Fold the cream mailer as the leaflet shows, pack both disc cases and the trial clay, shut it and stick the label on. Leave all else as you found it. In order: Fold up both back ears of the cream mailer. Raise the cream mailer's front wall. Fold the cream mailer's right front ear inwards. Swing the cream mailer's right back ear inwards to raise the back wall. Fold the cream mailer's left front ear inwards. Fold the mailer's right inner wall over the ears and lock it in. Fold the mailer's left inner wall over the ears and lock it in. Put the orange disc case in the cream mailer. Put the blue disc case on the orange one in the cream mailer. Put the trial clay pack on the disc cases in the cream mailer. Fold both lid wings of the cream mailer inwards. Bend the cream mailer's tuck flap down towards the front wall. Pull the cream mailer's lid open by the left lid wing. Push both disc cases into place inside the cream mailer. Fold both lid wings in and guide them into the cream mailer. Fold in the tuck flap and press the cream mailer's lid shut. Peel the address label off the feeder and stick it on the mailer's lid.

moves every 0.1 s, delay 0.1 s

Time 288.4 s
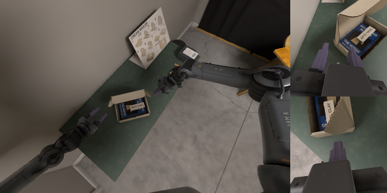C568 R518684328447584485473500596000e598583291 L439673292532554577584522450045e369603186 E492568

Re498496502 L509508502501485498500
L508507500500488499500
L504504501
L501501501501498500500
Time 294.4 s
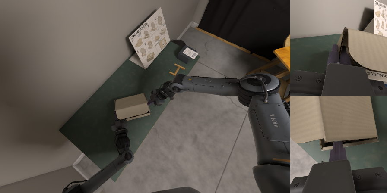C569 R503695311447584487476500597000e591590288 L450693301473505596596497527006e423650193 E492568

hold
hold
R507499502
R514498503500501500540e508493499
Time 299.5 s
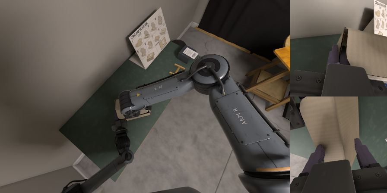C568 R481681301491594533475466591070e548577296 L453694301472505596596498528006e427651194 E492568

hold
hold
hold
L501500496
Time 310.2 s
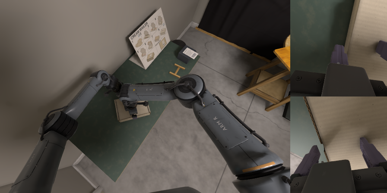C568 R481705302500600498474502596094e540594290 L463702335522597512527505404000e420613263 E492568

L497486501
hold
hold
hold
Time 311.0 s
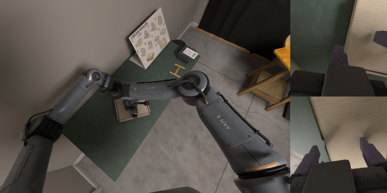C569 R478699301498600500474499596094e538590290 L456689331520596520526514405000e406611258 E492568

R528470519508497510500 L483458476514500502500
R532471521509496512500 L482457477513500501500
R536473522511496513500 L481456479513500501500
R539475522512497512500 L481456480512500501500
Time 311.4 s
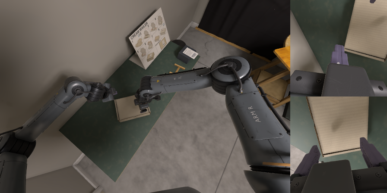C568 R495688311482597512469482593094e566580298 L452671322517590541527536411000e390611243 E492568

R540477521512498511500e567484489 L480456481510500501500
R541478522513499511500e566486483 L480456483510500501500
R543480522514500510500e564493476 L483462485508501501500
R544483520514500509500e564504468 L487472488506501501500
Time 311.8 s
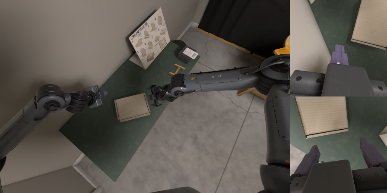C569 R509676319465589531473459587094e592572291 L440650313516582555525550417000e372602231 E492568

R544483521515500509500e561510461 L493484495
R546486520516501508500 L498496498
R548488520516501507500e548511456
R548489519515502507500e539512457 L500500501
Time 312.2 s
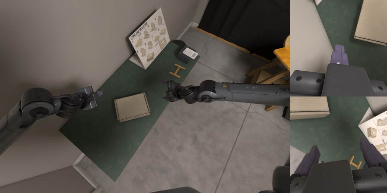C569 R532669329455572552481435573094e624576270 L437645310516580558524554419000e368598226 E492568

R548490519516502506500e531506462
R548491519516502505500
R549492518516502504500
R550493517517503503500e515508473
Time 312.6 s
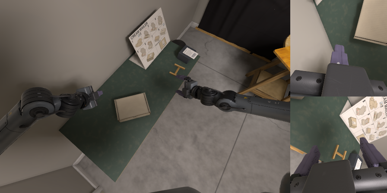C568 R557665339451554568488418556094e639579258 L441646311515580558525554419000e372599226 E492568

R550494517517503503500e510510479
R549495516517502503500
R548495516517501503500
R547496515517502503500
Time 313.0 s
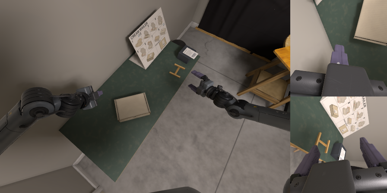C568 R576663346451535580492407536094e642582252 L441646311515580558525554419000e372599226 E492568

R543496514518502502500
R537496512518501502500
R529496509515500503500
R520497505512500503500
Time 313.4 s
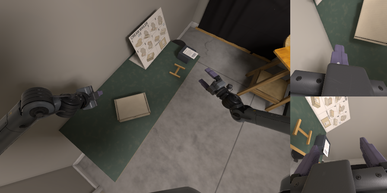C568 R595661352451509587497400509094e639592253 L441646311515580558525554419000e372599226 E492568

R510498503
hold
hold
R500500500500500500500
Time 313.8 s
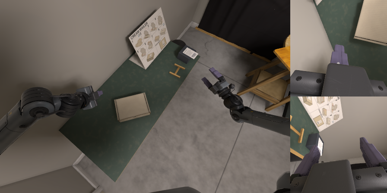C568 R598661353451504587498400503094e638595254 L441646311515580558525554419000e372599226 E492568

hold
B500499500
B501494503
B502486508
B503476514
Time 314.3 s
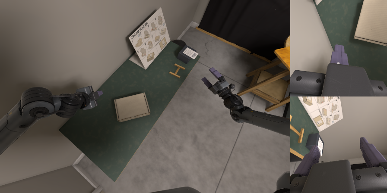C568 R598661354450504587498400503094e639595255 L442646311514580558526554420000e374599225 E492568

R501500500 B504466520
B505457525
B506450529
B508444533
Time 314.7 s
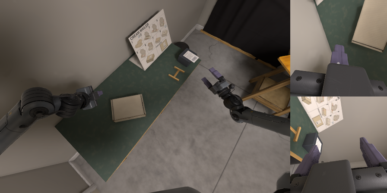C568 R592661355451504587498400503094e630595254 L435645313515580558525554419000e364598228 E492568

B509439535
B509436537
B509435538
B510435538
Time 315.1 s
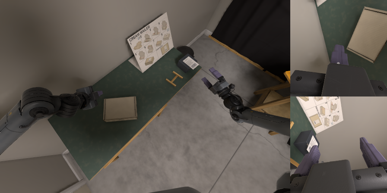C568 R603659358450504586498400503094e644593260 L447644314514580558527554420000e380596227 E492568

B509436537
B509439536
B508443533
B507450529
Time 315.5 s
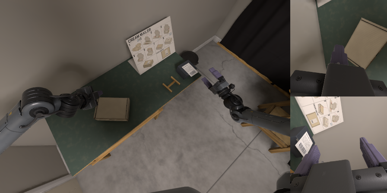C568 R601658356451504587498400503094e638592255 L444643314515580558525554420000e373595230 E492568

B506457525
B504465521
B503474515
B502484509
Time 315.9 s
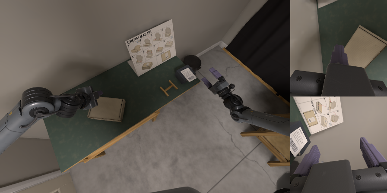C568 R598658355451504587498400503094e636592255 L441643313515580558525554419000e371595228 E492568

hold
hold
hold
hold
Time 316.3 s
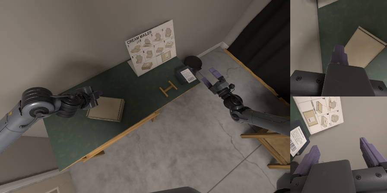C568 R602660354452504588498400504094e641594255 L444645315516580558524554419000e375598231 E492568

hold
hold
hold
R500504500e500504500 L500504500e500504500
R500511500e500511500 L500511500e500511500
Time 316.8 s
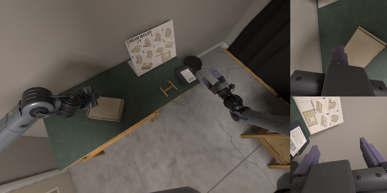C568 R603660354452504588498400503094e640594255 L445645315516580558524554419000e375598231 E492568

R500518500e500518500 L500518500e500518500
R500523500e499522501 L500522500e500521499
R500525500e498525501 L500525500e500522498
R500523500e499523501 L500523500e500521499
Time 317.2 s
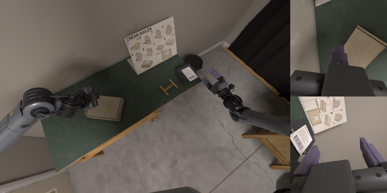C568 R597662352452504588498400504094e635596254 L439647312515580558525554419000e370599227 E492568

R500521500e500521500 L500522500e500521499
R500519500e500520500 L500520500e500520500
R500519499e500519500 L500519500e500520500
R500519500e500519500 L500519500e500519500
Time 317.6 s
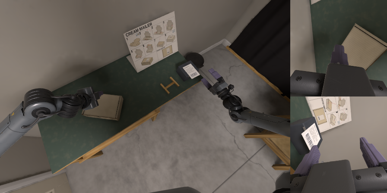C568 R597663353452504588498400503094e635596254 L440647313515580558524554419000e371599227 E492568

R500519501e500519500 L500519500e500519500
R500518500e501519500 L500518500e500519500
R500517500e501517500 L500517500e500519500
R500514500e503515499 L500514500e500517502
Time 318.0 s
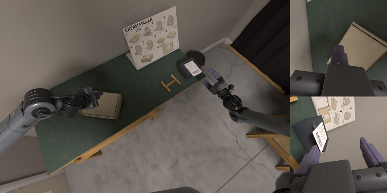C568 R598660355452504587498400503094e636593257 L441644315515580558525554419000e372597229 E492568

R500507500e503508498 L500508500e500511502
hold
hold
hold
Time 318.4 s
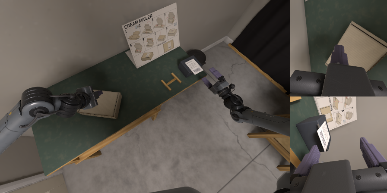C568 R599658352453504588498400503094e637592252 L441643313516580558524554419000e371596229 E492568

hold
R501501501500500500460
R503501501500499500460
R502500500500499500460
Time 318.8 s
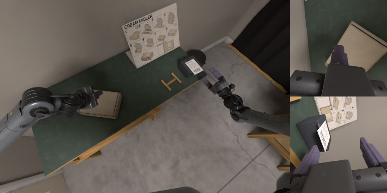C568 R600659352452504588498400503094e637593253 L441644313516580558524554419000e371597229 E492568

hold
hold
R500501501500500500460
R500501501500500500460
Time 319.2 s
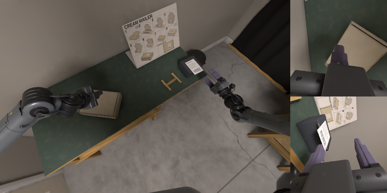C568 R600659352452504588498400503063e637593252 L441644313516580558524554419000e371597229 E492568

R500500500
hold
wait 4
R499500500
hold
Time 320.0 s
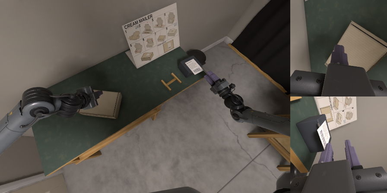C568 R600659352452504588498400503030e637593253 L441644313516580558524554419000e371597229 E492568

hold
hold
R498507503
R496515508
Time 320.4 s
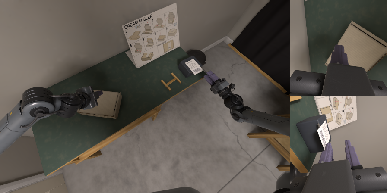C568 R600659352452504588498400503030e636593253 L441644313516580558524554419000e371597229 E492568

R494521512
R494522514
R493521515500501500500
R493517515
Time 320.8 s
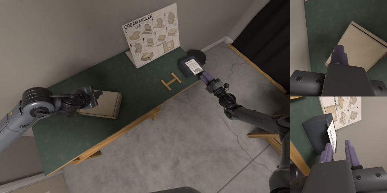C568 R597668358452504588498400503030e630601257 L441644313516580558524554419000e371597229 E492568

R493511515
R493506515
R493503513
R494501509
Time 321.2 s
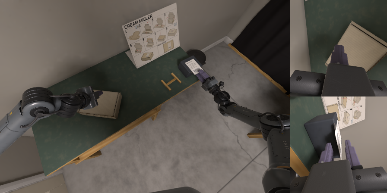C568 R594672364452504588498400503030e622609260 L441644313516580558524554419000e371597229 E492568

R498501505
hold
hold
R500500500500500500470
hold
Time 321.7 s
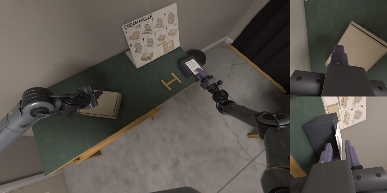C568 R593673366452504588498400503030e620610262 L441644313516580558524554419000e371597229 E492568

hold
hold
hold
hold
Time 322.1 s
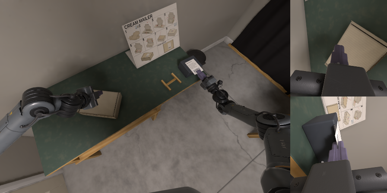C568 R593672366452503588499400503000e620610262 L441644313516580558524554419000e371597229 E492568

R500501499
R501496498
R502488496
R505479491
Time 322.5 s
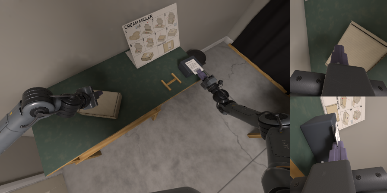C568 R593670366452504588499400503000e623607261 L441644313516580558524554419000e371597229 E492568

R507472488e524469495
R507472488e522471493
R505477490
R503487493
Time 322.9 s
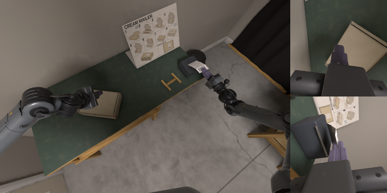C568 R596659361453504588498400503000e631597259 L441644313516580558524554419000e371597229 E492568

hold
hold
hold
B500501500
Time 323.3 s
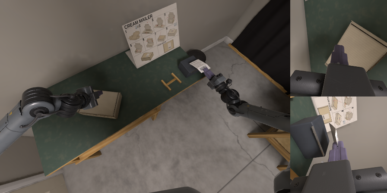C568 R596657360452504588498400503000e634594257 L441644313516580558524554419000e371596229 E492568

B498505497
B495511491
B492520485
L499500499 B489528480
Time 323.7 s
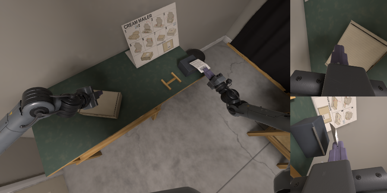C568 R594658359452504588498400503000e632595256 L439644311516580558524554419000e370597227 E492568

B486536475
B483543470
B481548466
B479553462
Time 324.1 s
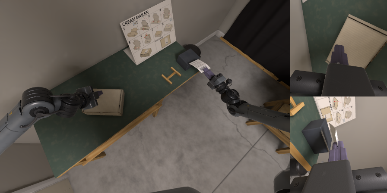C569 R594657358451504587498400503000e634594258 L440644309515580558525554419000e373597224 E492568

B478558459
B477561456
B476563455
B476564455
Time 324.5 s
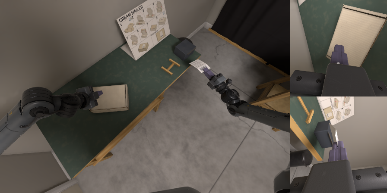C568 R593657357455504589499400503000e627594252 L436643315518580557521554418000e364596234 E492568

B476564455
B476562455
B477560457
B479556460
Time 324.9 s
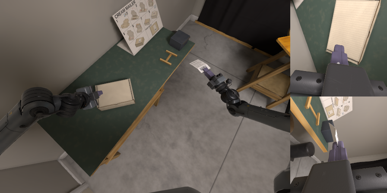C568 R594661353455504589498400504000e628597249 L438647311518580557521553418000e365600229 E492568

B480552463
B482547467
B484540471
B487533476
